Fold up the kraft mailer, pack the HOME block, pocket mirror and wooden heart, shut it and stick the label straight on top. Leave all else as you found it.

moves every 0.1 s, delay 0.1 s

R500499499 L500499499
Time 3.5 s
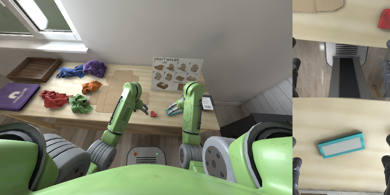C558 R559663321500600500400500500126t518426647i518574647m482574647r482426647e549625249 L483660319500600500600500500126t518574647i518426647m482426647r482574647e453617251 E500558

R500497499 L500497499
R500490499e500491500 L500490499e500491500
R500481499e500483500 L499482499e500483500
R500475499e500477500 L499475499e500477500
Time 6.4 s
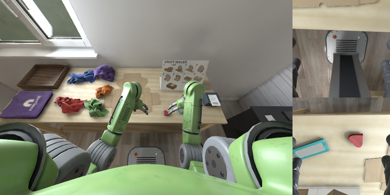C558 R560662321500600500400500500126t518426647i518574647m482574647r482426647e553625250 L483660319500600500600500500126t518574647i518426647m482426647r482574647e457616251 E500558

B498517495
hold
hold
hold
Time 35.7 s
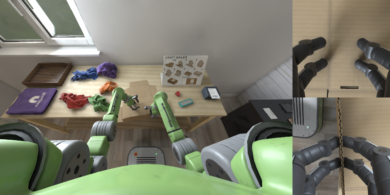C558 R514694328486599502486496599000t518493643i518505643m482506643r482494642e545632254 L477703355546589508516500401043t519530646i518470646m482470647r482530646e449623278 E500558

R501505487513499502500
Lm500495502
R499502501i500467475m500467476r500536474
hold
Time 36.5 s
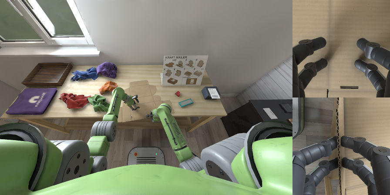C558 R515695322482596522485475596000t518493644i518505643m482506643r482493643e551634237 L477702355546589508516500401043t519530646i518470646m482470647r482530647e449623277 E500558

R499501501500500500500e500512500 Lr500500502e500516495
Re500514500 Lm500494501e500518494
Re499513502 Le500516495
R499502501e499510502 L500514497e500514496
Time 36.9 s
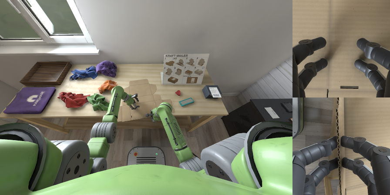C558 R515690322482596522485475596000t518493644i518505643m482506643r482493643e551635236 L477698355545589508516501401043t519530646i518470646m482470647r482530647e449623276 E500558

Re499506502 L500514497e500510497
Re500503502 Lr500500502e500507497
Rt501526483r500536473
hold
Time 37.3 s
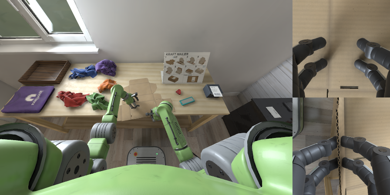C558 R515687322482596522485475596000t518493644i518505643m482506643r482493643e551635237 L477694355546589508516500401043t519530646i518470646m482470647r482530647e449622276 E500558

hold
L497502496i500501500m500499500r500499500
L494491496t500496500i500507499m500507499r500492499
L493479498t500490498i500515497m500517496r500486496
R500501500 L493471498501499499500t500485496i500521494m500523493r500479493
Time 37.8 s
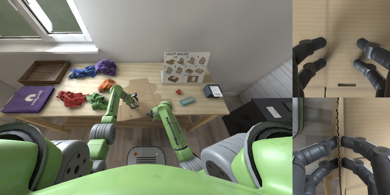C558 R515687322482596522485475596000t519493644i518505643m482506643r482493643e551634235 L476693353546589507516500401041t519529646i518472646m482470647r482527647e449622273 E500558

R501496500498500501500 L493471497t500502501i500496501m500496501r500505501
R502489502496499503500 L490472499499499498500t500508502m500489503r500512503
R503485503495499504500 L476474505492499492500
R503485503495499503500 L459476511485497485500
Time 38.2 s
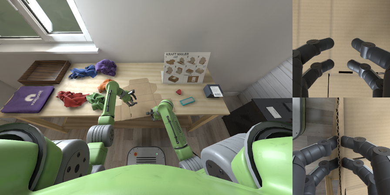C558 R515685322480596519485478596000t519493644i518505643m482505643r482493643e551634237 L473681353547588508517500401030t519525646i518478646m482478645r482522645e448618271 E500558

R502485504495499503500 L450476514482496482500e466475553
R501485504495499504500 L450477513481496482500e461477554
R502487503495499503500e498497507 L455479511483497483500e460479550
R502488501496500503500 L460481509486497485500
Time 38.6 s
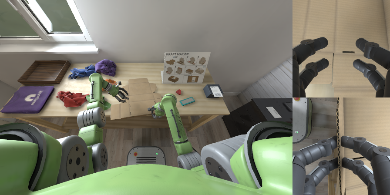C558 R516678323475596512484484597000t519493644i518505643m482505643r482493643e549632241 L455671357567574491519472406039t519528646i518473646m482472646r482528646e435609290 E500558

R502490500497500502500t500526482i500467476m500468477r500536472 L466484509487495487500t500496500i500503500m500504500r500496500
R502494500 L476491509486489489500t500494499i500509498m500508498r500492498
L486501508486484492500t500499500i500501500m500501500r500499500
L494510507486480494500t500497499i500505499m500505499r500495499
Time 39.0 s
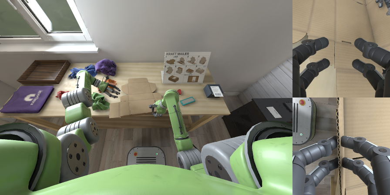C558 R517673324473596508485487598000t518493644i518505643m482506643r482493643e549629244 L441664361582555484518449416033t519525646i518475646m482476646r482524646e420598307 E500558

R501500499 L499514507486479496500t500488496i500516495m500516495r500484495
R501500499500499501500 L501515506486478496500t500499500i500502500m500501500r500499500
L502514507487478496500t500503502i500495502m500495502r500505502
L502515506486478495500
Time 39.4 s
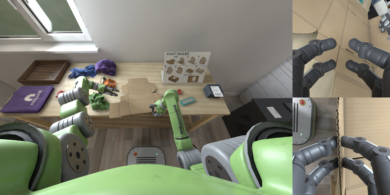C558 R517674324473596508484487598000t518493644i518505643m482506643r482493643e549629244 L439669365589546499535430437015t519517644i518486643m482486643r482514643e415600307 E500558

R501500499 L501514506486478495500
L501515506486478495500t500501500
L501515506486477495500
L501514506486477496500
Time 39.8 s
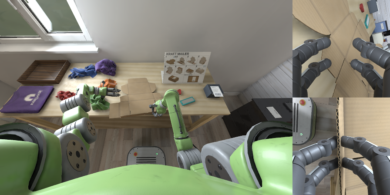C558 R517674324473596508484487598000t518493644i518505643m482506643r482493643e549630245 L440675368589541518545417467031t519524647i518477647m482477647r482523647e416607301 E500558

L502513506486478496500
L502513506487478495500
L502514507487478495500
L502514507486478495500
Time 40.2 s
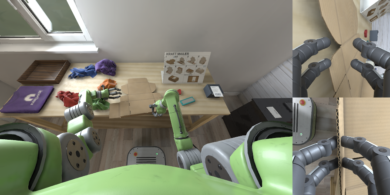C558 R517674324473596508484487598000t518493644i518505643m482506643r482493643e548630245 L440681372583541538544410501031t519524647i518477647m482476647r482524647e420612293 E500558

L502511505488481496500
Rt500527482i501468477m501468478r500537472 L502506502494489498500
hold
hold
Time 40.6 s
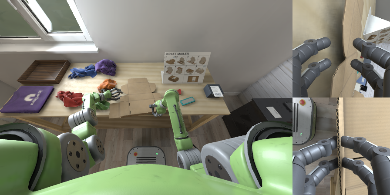C558 R517674324473596508484487598000t518493644i518505643m482506643r482494643e548630245 L440686375574544551536410526031t519524647i518477647m482476647r482524647e425615288 E500558

hold
Re500499501 L508504504500499500500t500496500i500503500m500504500r500496500e505509499
Re500498501 L516507508500498500500t500493498i500510497m500510497r500490497e510514499
L521506511t500498500i500502500m500502500r500498500
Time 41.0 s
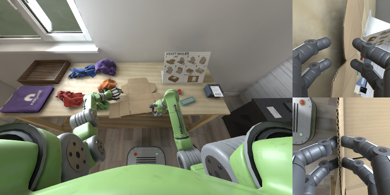C558 R517673324473596508484487598000t518493644i518505643m482506643r482494643e549629245 L442687377573544552535410526028t519522647i518478647m482478647r482522647e426616287 E500558

L521503513500499500500t500495499i500507498m500507498r500493498
L521502514t500501501i500498501m500497501r500503501
L519502513i500498501m500498501r500502501
L512501508
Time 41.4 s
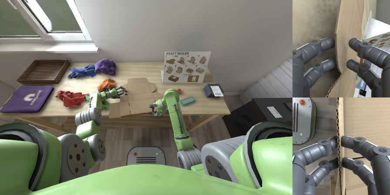C558 R517673324473596508484487598000t518493644i518505643m482506643r482494643e548628245 L451688382573544552535410527020t519518646i518483646m482483645r482517645e429618290 E500558

hold
hold
Lt500497500i500503500m500502500r500498500
Lt500495500i500505500m500505500r500495500
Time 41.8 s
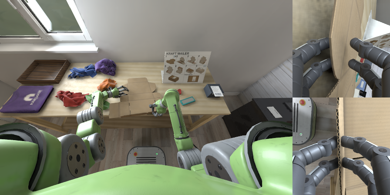C558 R517673324473596508484487598000t518493644i518505643m482506643r482494643e548628245 L452689384573544552535410527023t519520646i518480647m482480646r482520647e431618291 E500558

Ri501468478r501537471 Li500505500
Lt500495500i500505500m500505500r500495500
Lt500495500i500505500m500505500r500495500
Lt500495500i500505500m500505500r500495500
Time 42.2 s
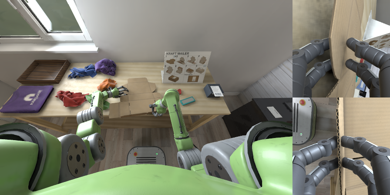C558 R517673324473596508484487598000t518493644i518505643m482506643r482494643e548628245 L452689384573544552535410527011t519514646i518486647m482486647r482514647e431618291 E500558

Lt500495500i500505500m500505500r500495500
Lt500495500i500505500m500505500r500495500
Lt500495500i500505500m500505500r500495500
Lt500501500i500501500m500503500r500495500
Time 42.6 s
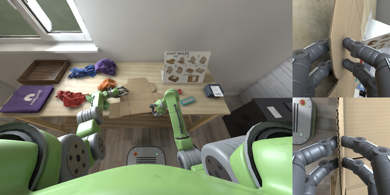C558 R517673324473596508484487598000t518493644i518505643m482506643r482494643e548628245 L452689384573544552535410527001t519508647i518491647m482491647r482509647e431618291 E500558

Lt500488494i500518491m500518491r500483492
Ri501468478m501468479r501537471 Lt500476485i500534477m500534477r500468478
Lt500468477i500544464m500543464r500458464
Lt500469479i500542466r500459467
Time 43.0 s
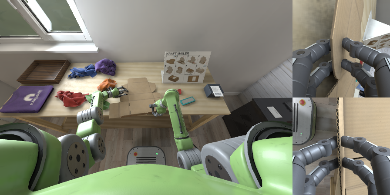C558 R517673324473596508484487598000t518493644i518505643m482506643r482494643e548628245 L452689384573544552535410527000t519506646i518493646m482493646r482506646e431618291 E500558

Lt500471480m500542466r500461468
Lr500461469
hold
R500500499
R500506497504501500500e500499501 L501498498505502502500e502507494
R499512496508501499500e504509481 L501497496511503505500e502506495
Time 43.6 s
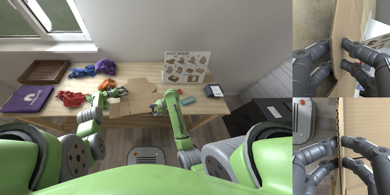C558 R517673324473596509484487598000t518493644i518505643m482506643r482494643e548628245 L452689384573544553535410526000t519505645i518493646m482493646r482505645e431618291 E500558

R499514494511501499500 L502496495514504506500
R499513494512501499500 L502495495514504506500
R499514495512501498500 L502497495514504506500
R499514496512501498500i501467477m501467477r501537470 L502497495514504507500
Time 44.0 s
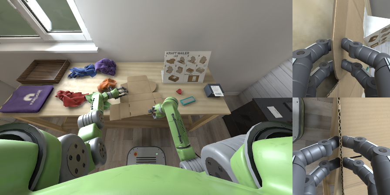C558 R516679323475594523485473595000t518493643i518506643m482506643r482494643e551631235 L453686383572539557544410506000t519505645i518493646m482493646r482506645e432620287 E500558

R499514496512500498500 L502497496515505507500
R499513496513500498500 L502496495515506507500t500472481r500459467
R499509496514501500500 L502491491517508508500
R500505495515502502500t499525482i501466476m501467477r501536471 L503486487520511511500t499473482r500458466
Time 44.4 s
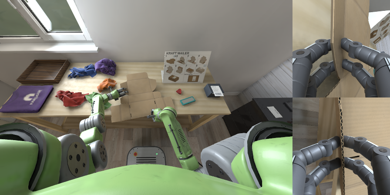C558 R516684322478589540485457589000t518494643i518506644m482506643r482494642e555633226 L453685382572533561552416484000t519504644i518492645m482494646r482507646e433624283 E500558

R502504494516501503500 L504484484521514513500
R502503495516501504500 L505484483521515513500t499475483i500543468m500539467r500457464
R501503497516501504500t500525483i501465475m501465476r501536472 L505484483521516513500i500543469m500537469
R500503498517502504500i501465474m501465475r501536472 L506487481521517514500
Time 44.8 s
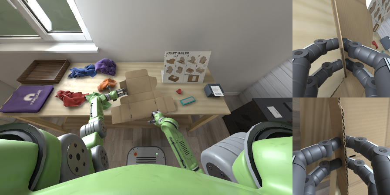C558 R516685320476578558489438578000t518495642i518507644m482508644r482494642e561631214 L453677377576526560560435453000t519504644i518491644m482498645r482510648e435626277 E500558

R500504498517502505500t500524484i501464473m501464474r501536472 L506489479520518514500m500535471r500454461
R500503499516501505500 L507491476519519515500
R499502500511500503500t500523485i501463473m501462473r501536473 L508491476519520515500t499476485r500452459
Ri501462472m501462472r501536473 L508491476518520515500i500544470r500452457
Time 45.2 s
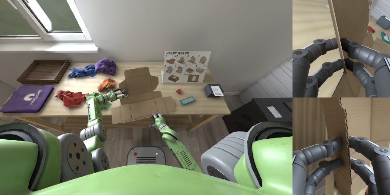C558 R517686319474563573493423563000t518496642i518508645m482509645r482495642e568629207 L455671369582523552557465425000t519503644i518491645m482498644r482510648e435628273 E500558

L506492476518520514500
L506495473518520513500
L506496471518520512500i500542470r500455460
L506499470516519512500
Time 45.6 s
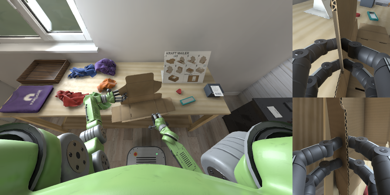C558 R516686319473561575494421562000t518496642i518508645m482508645r482495642e569629206 L457667358589525537539498408000t519503644i518492644m482497645r482508647e435628271 E500558

L507504470515519513500m500538468
Rt500522486m501463472r501535473 L507508471514517513500
L507511471514516513500i500541472m500540466
Re501501502 L507513473514514513500e509510485
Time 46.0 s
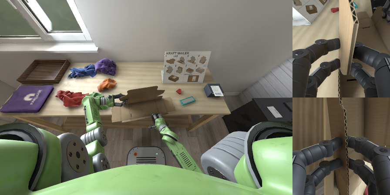C558 R516686319473561575494421561000t518496642i518508645m482508645r482495642e569629207 L460668346593530522515525404000t519505645i518494643m482494647r482506646e437629268 E500558

L507515474514512513500t500472482i500538474m500542465r500458461
L507517476513509511500i500537476r500458462
Ri501462471m501463471r501535473 L505512485507505508500
L502505495499501505500
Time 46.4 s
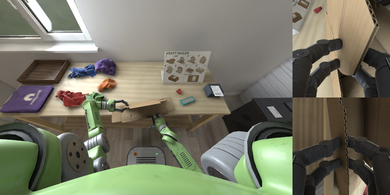C558 R516686319473561575493421561000t518496642i518508645m482508645r482495642e569629207 L461674336591538516496547412000t518508646i518496643m482493647r482506646e440632261 E500558

L500497508490498501500i500535477
L498492517484495498500
L499494514487495499500
L500499505493497501500
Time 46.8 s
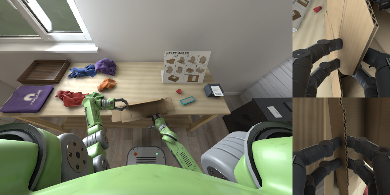C558 R516686319473561575493421561000t518495642i518507644m482508644r482495642e569629207 L461672340592537513499537407000t518508646i518496643m482493647r482506646e439631265 E500558

L502501500i500534478m500542464r500458461
Rt501522486r501535474 L502501499
L501500501497498503500
L499496509490496500500
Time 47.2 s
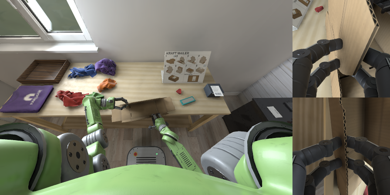C558 R516686319473561575493421561000t518495642i518507644m482508644r482495642e569629207 L461671340592536513500535406000t518508646i518496643m482493646r482506646e438630266 E500558

R500499502499500500500 L498491518483494498500t500469481i500533480
R500498504491500499500 L497492522481492498500
R499497506483500496500 L496495522481491498500
R498496506479499495500 L496497522482490499500
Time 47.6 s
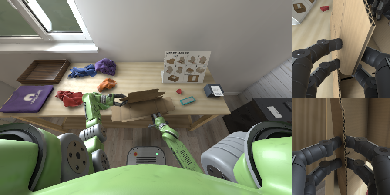C558 R516686320473567569492427568000t518495642i518507644m482507644r482495642e567630207 L460668348593533513508516402000t518507646i518496643m482494646r482506646e435627272 E500558

R498497506478498495500 L496498521483491500500t500476486i500526486m500534475r500464472
R499497505477498495500 L497499517485494501500t500492497i500510497m500513494r500486493
R500498505477498495500t500522486r501534475 L498501514487497502500t500501500i500501500m500499500r500501500
R500498505477498494500 L498501512488499503500t500502500i500499500m500499500
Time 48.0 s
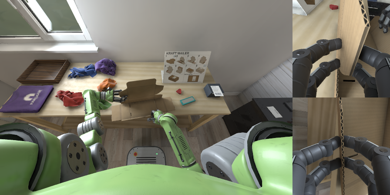C558 R516685322477586545486451586000t518495643i518507644m482507643r482495642e558632219 L458667356594532514517493402000t518508646i518495644m482493647r482507647e432624280 E500558

R500498505478498494500 L499501512489500503500t500502499m500499499r500501499
R500498502485498497500 L499500511490500502500t500501499i500498499m500499499r500501499
L497499510490500501500t500501500
L486494506493500501500t500507500i500490501m500491500r500510499
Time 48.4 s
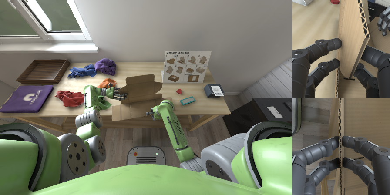C558 R516684322481596523482474595000t518494643i518506644m482506643r482494643e552633235 L457668360593535509518477404002t518511645i518493644m482491646r482509647e430620287 E500558

R501500498 L475488503496500502500t500513501i500481502m500485500r500518499
Ri501465473m501465473r501535474 L470486501497500503500t500518501i500477503m500481501r500521500
L470487501497501503500t500518501i500479502m500481501r500519501
L469487502497501502500i500487501m500487500r500511501
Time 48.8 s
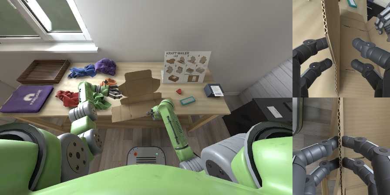C558 R516684322481596522481475595000t518494643i518506643m482506643r482494643e551632236 L447664362592538506518471406037t518526647i518473646m482475647r482527646e424614294 E500558

L472487500499501503500t500499500i500501500m500499500r500498500
R501500497499502500500 L484491488503501507500r500495500e501506485
R502500493500504500500e500499500 L497496473507501511500i500506500e518522463
R502500491500506500500e501502497 L505498464509502513500i500504500e525523454
